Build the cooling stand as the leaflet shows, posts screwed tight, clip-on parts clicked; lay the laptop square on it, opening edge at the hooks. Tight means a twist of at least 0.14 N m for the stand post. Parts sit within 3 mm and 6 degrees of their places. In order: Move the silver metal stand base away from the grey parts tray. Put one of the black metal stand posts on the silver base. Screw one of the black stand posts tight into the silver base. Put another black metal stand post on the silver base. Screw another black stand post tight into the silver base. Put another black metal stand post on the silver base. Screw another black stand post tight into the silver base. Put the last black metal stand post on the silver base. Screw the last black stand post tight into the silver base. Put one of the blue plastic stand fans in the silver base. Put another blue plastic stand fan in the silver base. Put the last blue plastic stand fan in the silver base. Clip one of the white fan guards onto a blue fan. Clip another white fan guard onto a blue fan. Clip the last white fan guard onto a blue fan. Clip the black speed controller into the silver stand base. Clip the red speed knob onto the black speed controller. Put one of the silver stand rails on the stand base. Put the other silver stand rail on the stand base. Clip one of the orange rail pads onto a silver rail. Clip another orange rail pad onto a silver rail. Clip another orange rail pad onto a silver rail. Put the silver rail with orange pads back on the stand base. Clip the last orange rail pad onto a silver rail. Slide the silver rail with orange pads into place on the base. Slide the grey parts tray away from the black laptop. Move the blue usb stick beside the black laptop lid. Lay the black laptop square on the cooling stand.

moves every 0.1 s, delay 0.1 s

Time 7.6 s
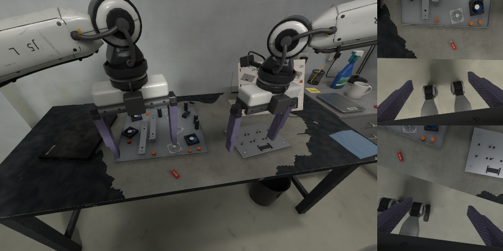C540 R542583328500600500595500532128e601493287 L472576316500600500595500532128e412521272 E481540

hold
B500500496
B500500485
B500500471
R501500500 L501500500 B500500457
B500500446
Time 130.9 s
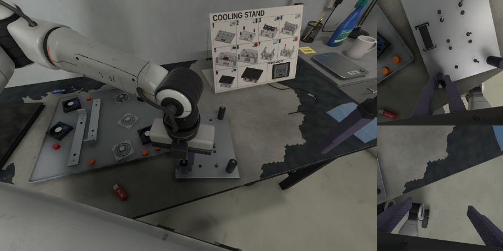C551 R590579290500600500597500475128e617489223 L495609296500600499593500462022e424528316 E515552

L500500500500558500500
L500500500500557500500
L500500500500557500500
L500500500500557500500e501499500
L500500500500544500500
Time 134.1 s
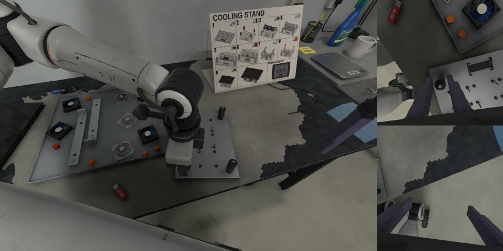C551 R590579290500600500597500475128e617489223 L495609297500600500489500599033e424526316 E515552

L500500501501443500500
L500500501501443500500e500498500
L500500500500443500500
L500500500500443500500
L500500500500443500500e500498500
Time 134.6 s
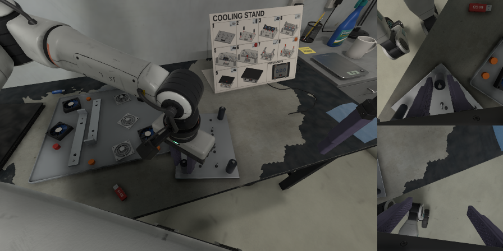C551 R590579290500600500597500475128e617489223 L495609297500600500406500535033e424526316 E515552

L500500500500443500500
L500500500500442500500
L500500500500442500500e500498500
L500500500500447500500
L500500500500468500500
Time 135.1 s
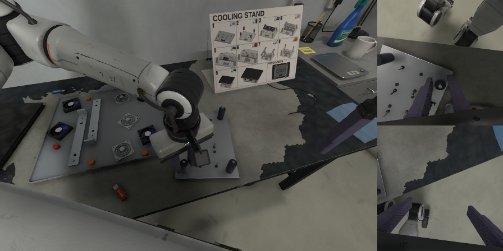C551 R590579290500600500597500475128e617489223 L495609297500600500427500432033e424526316 E515552

L499500500500489501500
hold
hold
L500500500500501500466
hold
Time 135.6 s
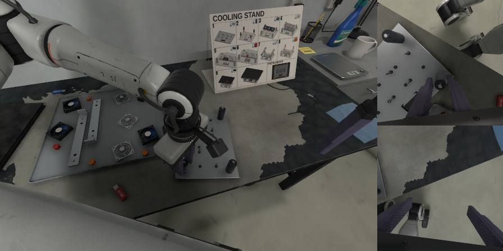C551 R590579290500600500597500475128e617489223 L495609297499600500441499419033e425526316 E515552

hold
hold
hold
hold
L500500500500504500500
L501500500500524500500
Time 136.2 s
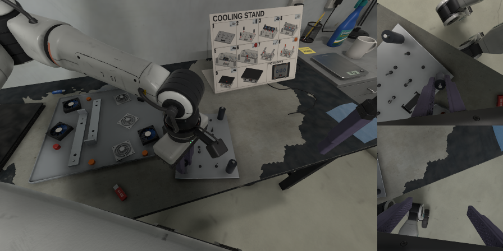C551 R590579290500600500597500475128e617489223 L495609297499600500440500420022e425526316 E515552

L501500500500546500500e500499500
L501500500500555499500
L501500500500557500500
L501500500499558500500
L501500500499558500500e499499500
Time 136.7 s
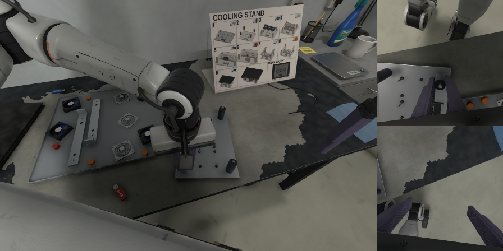C551 R590579290500600500597500475128e617489223 L495609297499600501400499499022e425526316 E515552

L501500500499557500500
L500500500499557500500
L500500499499557500500
L500500499500557500500e499500500
L500500499500557500500
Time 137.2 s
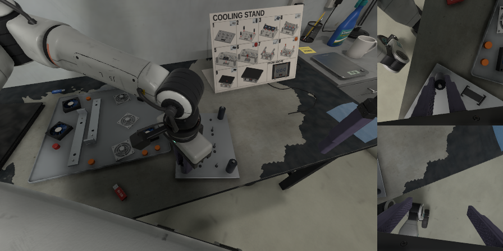C551 R590579290500600500597500475128e617489223 L495609297500600501454500589022e424526316 E515552

L500500500499558500500
L500500500499558500500e499500500
L500500500500557500500
L500501500500557500500
L500501500500557500500
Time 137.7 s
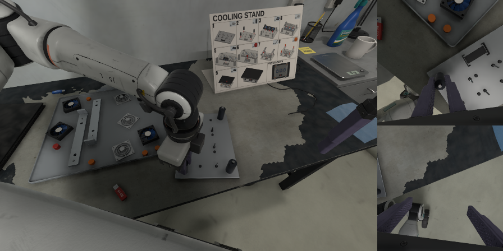C551 R590579290500600500597500475128e617489223 L495609296501600500559500581022e424527316 E515552

L500501500500557500500e500499500
L500501500500558500500
L500501500500558500500
L500501500500557500500
L500501500500557500500e502499500
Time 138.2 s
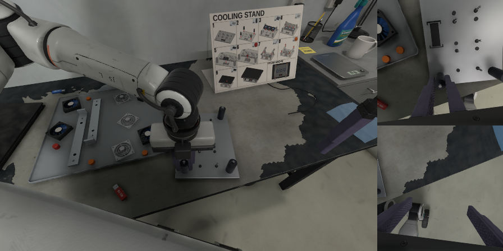C551 R590579290500600500597500475128e617489223 L495609296500600499599500483022e424527316 E515552

L500501501500558500500
L500501501500558500500
L500501501500557500500
L500501501500557500500e501499500
L500501501500553500500
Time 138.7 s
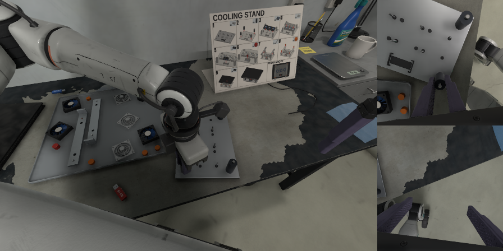C551 R590579290500600500597500475128e617489223 L495609297499600500529500404022e424527316 E515552

L500501500500533500500
L500501500500511500500
hold
hold
L500501500500500500512
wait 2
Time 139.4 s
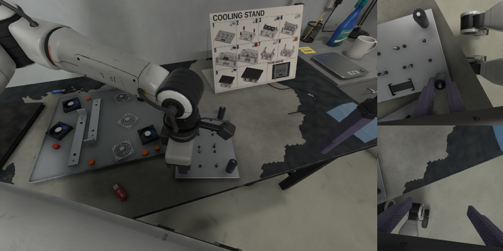C551 R590579290500600500597500475128e617489223 L495609297499600500488500401022e424527316 E515552

hold
hold
hold
L500500500500488500500
L500500500500467500500
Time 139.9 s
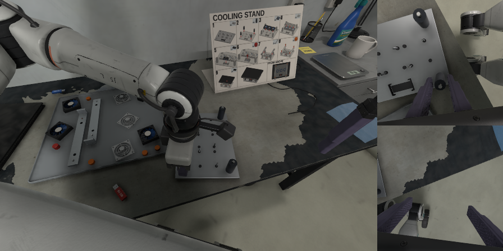C551 R590579290500600500597500475128e617489223 L495609297499600500496500400034e424527316 E515552

L500499500500454500500
L500499499500450500500e499498500
L501500499500449500500
L501500500500449500500
L500500500500449500500e501498499
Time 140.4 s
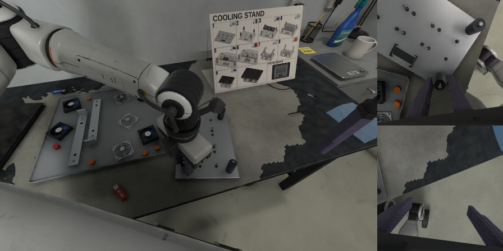C551 R590579290500600500597500475128e617489223 L495609296500600500579500438034e424528316 E515552

L500500500500449500500
L500500500500450500500
L500500500500450500500
L500500500500449500500
L501500500500449500500e502496500
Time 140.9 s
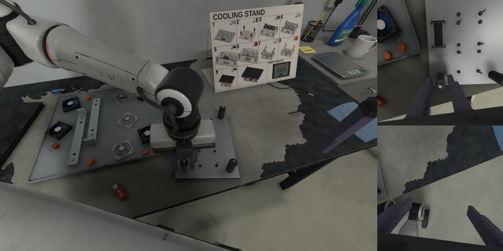C551 R590578290500600500597500475128e617489223 L495608296500600500595500531034e424527316 E515552

L501500500500449500500
L500500500500449500500
L500500500500450500500
L500500500500450500500
L501500500500461500500
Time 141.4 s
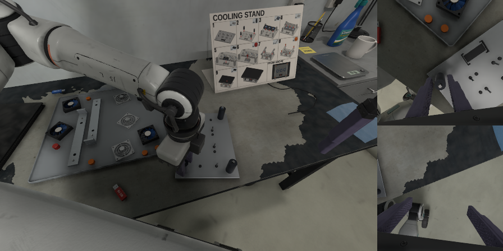C551 R590579290500600500597500475128e617489223 L495609296500600500527500596034e424527316 E515552

L500500500500482500500
hold
hold
L500500500500500500500
hold
hold
L500500500500500500466
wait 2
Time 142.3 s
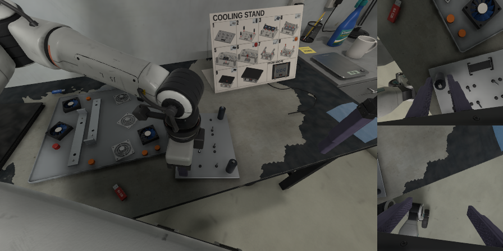C551 R590579290500600500597500475128e617489223 L495609296500600500511500599034e424527316 E515552

hold
hold
hold
L500501500500513500500e500498500
L500501500500535500500
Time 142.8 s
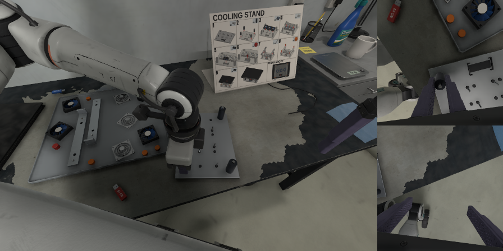C551 R590579290500600500597500475128e617489223 L495609296500600500514500599022e424526316 E515552

L500501500500550500500
L500501500500555500500
L500501500500555500500e501499500
L500501500500555500500
L500501500500555500500
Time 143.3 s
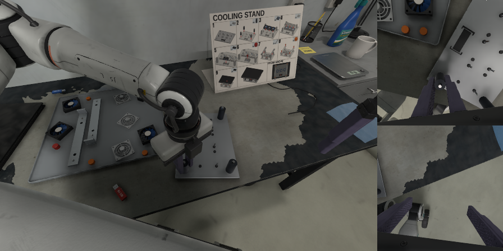C551 R590579290500600500597500475128e617489223 L495609296500600500589500545022e424527316 E515552

L500501500500555500500
L500501500500556500500e500498500
L500501500499556500500
L500501500499555500500
L500501500500555500500
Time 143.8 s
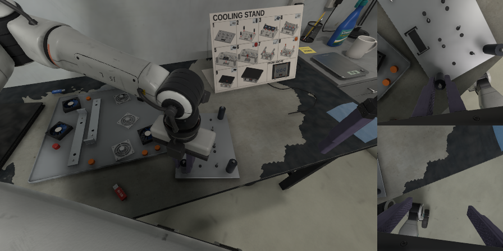C551 R590579290500600500597500475128e617489223 L495609296500600500583500444022e424527316 E515552

L500501500500555500500
L500501500499556500500e500499500
L500501500500545500500
L500500500500522500500
hold
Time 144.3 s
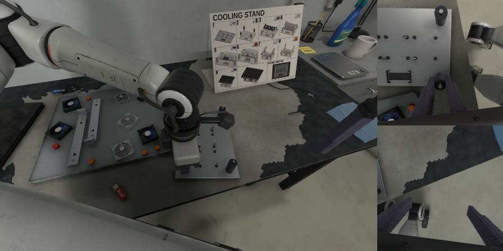C551 R590579290500600500597500475128e617489223 L495609297499600500508500400023e424527316 E515552

L500500500500502500500
hold
L500500500500501500515
hold
hold
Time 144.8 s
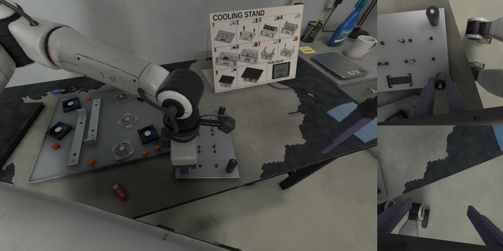C551 R590579290500600500597500475128e617489223 L495609297499600500506500400035e424527316 E515552

hold
L500493500500499500500
L500479501500495500500
L497469507500487500500
L492465515500476501500
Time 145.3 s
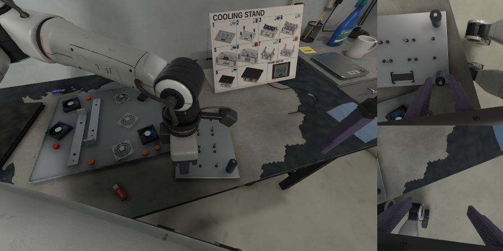C551 R590579290500600500597500475128e617489223 L494601298499600500515500401037e422523315 E515552

L488472523499469501500
L486484529499468501500e482491493
L485494531499468501500e484495494
L486498530500468501500
L486500529500467501500
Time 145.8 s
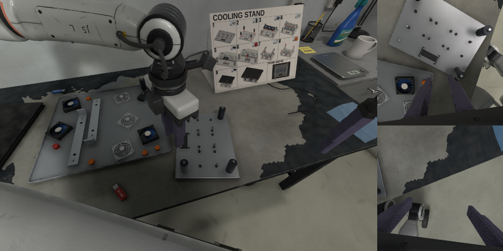C551 R590579290500600500597500475128e617489223 L487592313498600498570499428037e413519311 E515552

L486501527499467501500
L487501526499468501500
L488500525500468501500
L488500524500468501500e494498497
L488500524499468501500e495497497
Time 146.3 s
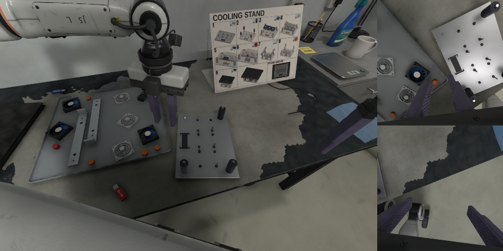C551 R590579290500600500597500475128e617489223 L480593327499600495599500484037e408520310 E515552

L489500524499468500500e494499497
L490500523500468500500
L490499523500468500500
L489500523499468500500
L489501524499468499500
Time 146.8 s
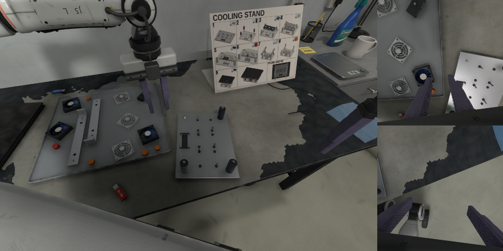C551 R590579290500600500597500475128e617489223 L473592340503600493589501545037e406520309 E515552

L489500524500468499500
L490500524500468500500
L490500524500468500500e501497500
L489500524500468499500
L489499524500468499500
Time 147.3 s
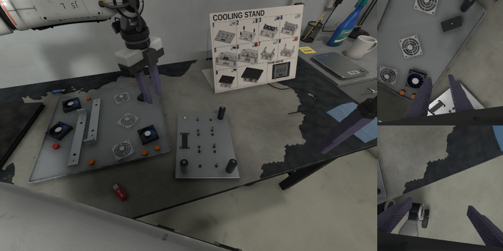C551 R590579290500600500597500475128e617489223 L467592354508600496545500589037e405520308 E515552

L489500525500468499500
L489500526501468499500
L488500526501468499500
L488500527500467499500
L487500528500467499500
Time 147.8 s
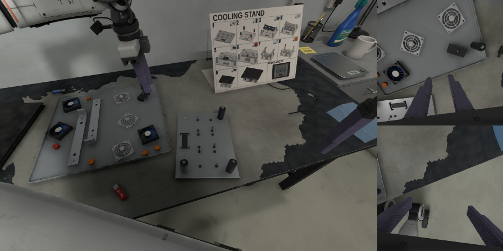C551 R590579290500600500597500475128e617489223 L461592368511599501483501599037e406521309 E515552

L486500530501468500500e509497503
L485500531501468500500
L485500534502468499500
L483502536502468499500
L481503539501469500500
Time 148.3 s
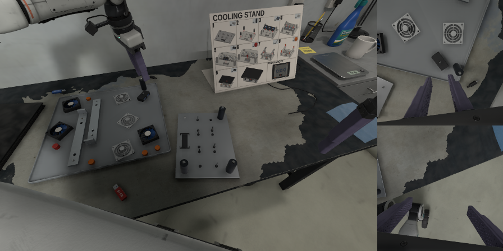C551 R590579290500600500597500475128e617489223 L452593387510599509428501570037e414522312 E515552

L484509532501475500500
L492517516502486500500
L497516505502494501500
L499508501
hold
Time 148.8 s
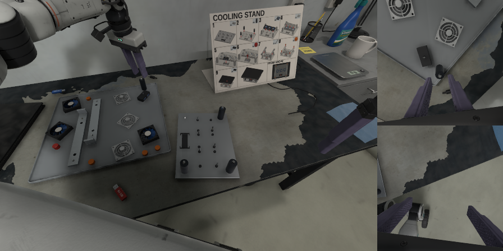C551 R590579290500600500597500475128e617489223 L447599395506599512413500549037e421527315 E515552

hold
hold
L500511500500499499500
L499523499499498499500
L499526499
L500520500
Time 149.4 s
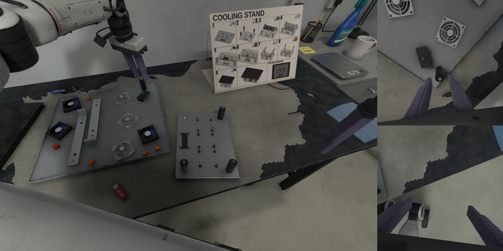C551 R590579290500600500597500475128e617489223 L447605395507599512412501547037e421531315 E515552

L500512500
hold
hold
hold
L500500500500499500462
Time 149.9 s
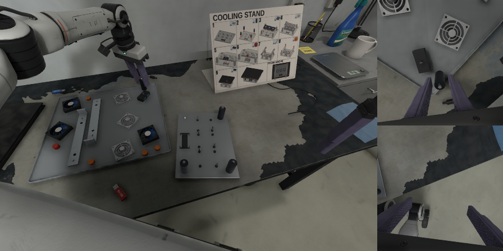C551 R590579290500600500597500475128e617489223 L447610395507599512412501547037e421533316 E515552

hold
hold
hold
hold
hold
L501492499500498500500
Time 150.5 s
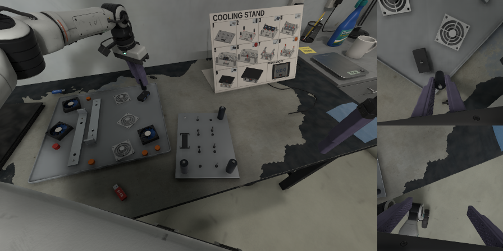C551 R590579290500600500597500475128e617489223 L447610395507599512411501547022e421533316 E515552

L502478498500494500500
L509469492500488500500
L520467482500481500500
L528475472500475500500
L534488466499470500500e496475493
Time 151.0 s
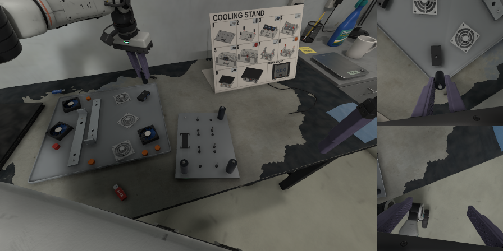C551 R590579290500600500597500475128e617489223 L455596387503599514402500519022e416522313 E515552

L536498465499468500500e505481497
L536500466499467500500e511486499
L535500466499467500500
L536500465499467499500
L536500465500467499500
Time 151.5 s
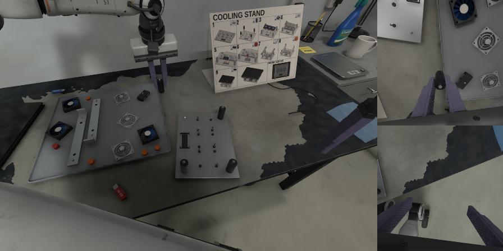C551 R590579290500600500597500475128e617489223 L475595368495599513409500458022e422513312 E515552

L537500464500467500500
L538500463499469500500
L538500463499473500500
L531503470500479499500
L520508480500487499500
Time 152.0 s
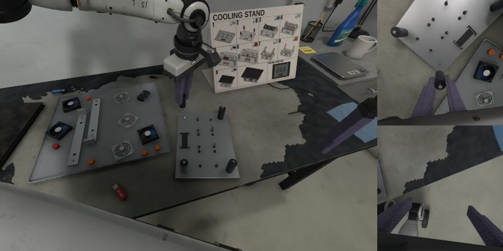C551 R590579290500600500597500475128e617489223 L495595349489599509443501417022e437508313 E515552

L509512491500493499500
L500514500
L496510503
L497504503
hold
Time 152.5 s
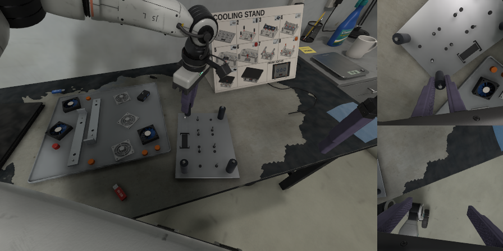C551 R590579290500600500597500475128e617489223 L497601347489599508449501414022e439510313 E515552

L500500500
hold
L499502501
L496507503499500501500
L495510504
L495510504
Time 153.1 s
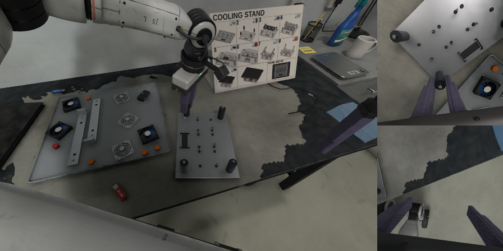C551 R590579290500600500597500475128e617489223 L495603348488599507449500414022e439512314 E515552

L496507503
L498503501
hold
L500500500499500501500
hold
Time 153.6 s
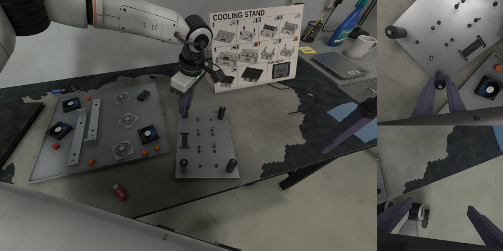C551 R590579290500600500597500475128e617489223 L494605349488599507449499414022e439513314 E515552

L500500500500500500500
hold
L500500500
L501502500
L501506500
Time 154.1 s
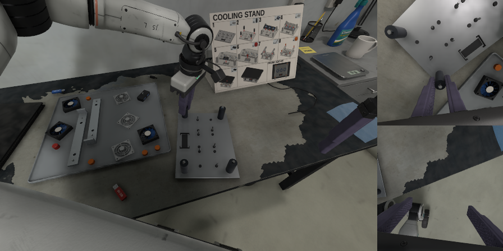C551 R590579290500600500597500475128e617489223 L494606349488599507449499414022e439514314 E515552

L500506500
hold
hold
L500502500500514500500e498498500
L501502500500529500500
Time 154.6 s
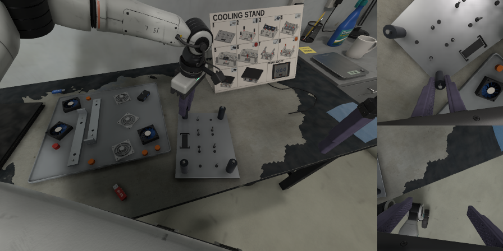C551 R590579290500600500597500475128e617489223 L494607349488599508442499419022e438514315 E515552

L501502500500534500500
L501502500500532500500
L501502500500520500500
hold
hold
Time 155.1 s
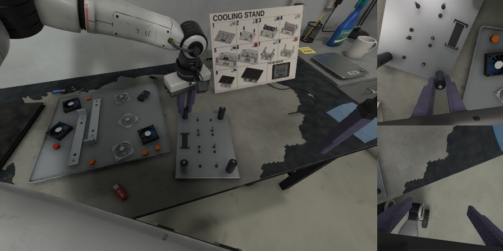C551 R590579290500600500597500475128e617489223 L494607350492599512413499451022e435514315 E515552

L500502500500501500513
hold
hold
hold
hold
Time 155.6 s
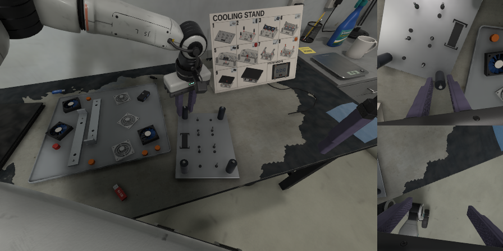C551 R590579290500600500597500475128e617489223 L494608349492599512413499451035e434514315 E515552

hold
L500500500500499500500
L500500500499493499500
L500500500499487498500
L500500499499480498500
L500501499498474497500
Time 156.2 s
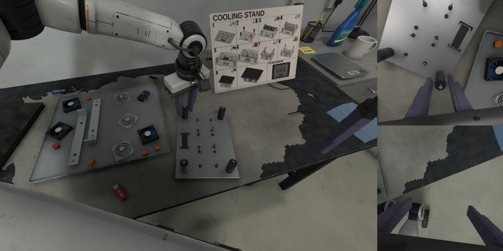C551 R590579290500600500597500475128e617489223 L494608349493599509424500435035e435515315 E515552

L500501499498472496500
L500500500498471496500
L500500500498472497500e501497499
L500501500498472497500
L501500500499473497500
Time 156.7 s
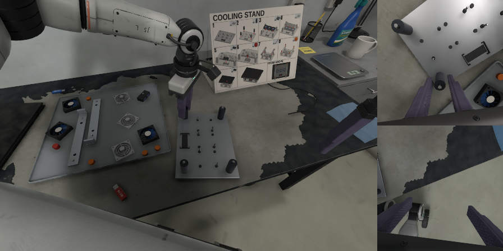C551 R590579290500600500597500475128e617489223 L494608349496600502469501405035e435515315 E515552

L501501499499476497500
L501500500499482497500
L500500500499489498500
L500500500499495500500
hold
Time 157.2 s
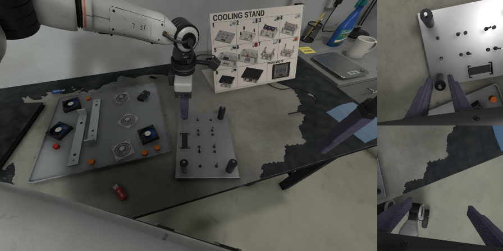C551 R590579290500600500597500475128e617489223 L495608349500600500499500400035e434515315 E515552

L500500500500500500500
hold
L500500500500500500464
hold
hold
hold
